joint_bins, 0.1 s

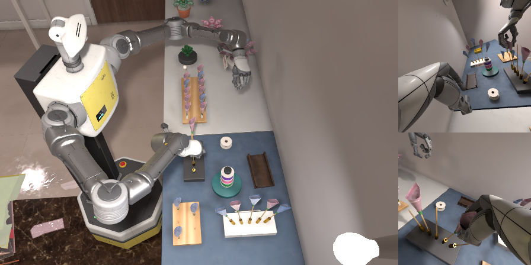R joints 82 56 -84 118 -124 46 -102, 520 -26 205, -10 27 -96, 92 39 1, 12, tips 16 34 134, 26 63 135, 6 61 135, -12 47 60. L joints 30 68 -17 98 109 -65 -26, 621 366 244, -4 -34 -94, -64 73 -24, 4, tips 17 -36 122, 18 -65 124, 7 -47 80, -11 -44 71. Torso joints 738. Base. Camera 811 -779 1397, -20 57 -79, 96 29 -3

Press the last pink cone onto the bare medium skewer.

128 128 128 128 127 128 129 0 127 127 129 128 128 128 128 128 128 128 128 128 128 128 128 128 128 128 128 11 128 128 128 128 128 128 128 128 128 128 128 128 128 128 128 128
